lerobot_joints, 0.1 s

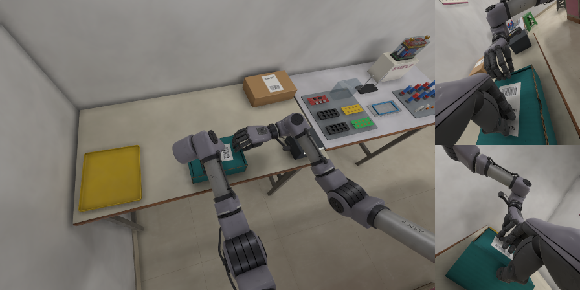R joints 40 5 63 79 -81 -74, 648 -86 903, 18 62 -76, 20 74 65, 35, tips 12 17 125, 22 67 126, 5 67 125, -13 68 122, -33 68 109. L joints 56 -14 48 28 -88 -66, 668 23 902, 4 -3 -100, -19 98 -4, 0, tips -5 -21 124, 19 -31 117, 5 -41 120, -11 -47 122, -28 -48 109. Torso joints 418. Base. Camera 386 223 1634, 39 -29 -88, -51 -86 5
{"right_j1.pos": 40.1, "right_j2.pos": 5.5, "right_j3.pos": 63.5, "right_j4.pos": 78.7, "right_j5.pos": -80.7, "right_j6.pos": -74.0, "right_grip.pos": 37, "right_thumb_x.pos": 12.0, "right_thumb_y.pos": 16.9, "right_thumb_z.pos": 125.0, "right_index_x.pos": 22.3, "right_index_y.pos": 67.4, "right_index_z.pos": 125.7, "right_middle_x.pos": 5.0, "right_middle_y.pos": 67.4, "right_middle_z.pos": 125.3, "right_ring_x.pos": -12.6, "right_ring_y.pos": 67.6, "right_ring_z.pos": 121.6, "right_little_x.pos": -32.5, "right_little_y.pos": 68.4, "right_little_z.pos": 109.3, "left_j1.pos": 56.3, "left_j2.pos": -13.9, "left_j3.pos": 47.5, "left_j4.pos": 27.8, "left_j5.pos": -87.7, "left_j6.pos": -66.1, "left_grip.pos": 0, "left_thumb_x.pos": -5.1, "left_thumb_y.pos": -20.9, "left_thumb_z.pos": 123.9, "left_index_x.pos": 19.1, "left_index_y.pos": -31.2, "left_index_z.pos": 117.0, "left_middle_x.pos": 5.0, "left_middle_y.pos": -41.1, "left_middle_z.pos": 120.3, "left_ring_x.pos": -10.8, "left_ring_y.pos": -47.4, "left_ring_z.pos": 121.9, "left_little_x.pos": -28.3, "left_little_y.pos": -48.3, "left_little_z.pos": 109.1, "t1.pos": 417.8, "forward.pos": 0.0, "left.pos": 0.0, "turn_left.pos": 0.0}

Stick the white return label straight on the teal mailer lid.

{"right_j1.pos": 39.6, "right_j2.pos": 4.6, "right_j3.pos": 62.0, "right_j4.pos": 80.1, "right_j5.pos": -79.9, "right_j6.pos": -75.7, "right_grip.pos": 22, "right_thumb_x.pos": 16.4, "right_thumb_y.pos": 33.0, "right_thumb_z.pos": 124.4, "right_index_x.pos": 22.4, "right_index_y.pos": 67.5, "right_index_z.pos": 125.7, "right_middle_x.pos": 5.0, "right_middle_y.pos": 67.1, "right_middle_z.pos": 125.3, "right_ring_x.pos": -12.8, "right_ring_y.pos": 67.6, "right_ring_z.pos": 121.6, "right_little_x.pos": -32.3, "right_little_y.pos": 68.5, "right_little_z.pos": 109.3, "left_j1.pos": 55.1, "left_j2.pos": -15.6, "left_j3.pos": 48.4, "left_j4.pos": 28.9, "left_j5.pos": -87.6, "left_j6.pos": -65.4, "left_grip.pos": 0, "left_thumb_x.pos": 19.0, "left_thumb_y.pos": -75.8, "left_thumb_z.pos": 104.2, "left_index_x.pos": 19.1, "left_index_y.pos": -30.4, "left_index_z.pos": 116.0, "left_middle_x.pos": 5.0, "left_middle_y.pos": -41.1, "left_middle_z.pos": 120.1, "left_ring_x.pos": -11.1, "left_ring_y.pos": -47.3, "left_ring_z.pos": 121.9, "left_little_x.pos": -28.2, "left_little_y.pos": -48.2, "left_little_z.pos": 109.1, "t1.pos": 416.9, "forward.pos": 0.0, "left.pos": 0.0, "turn_left.pos": 0.0}
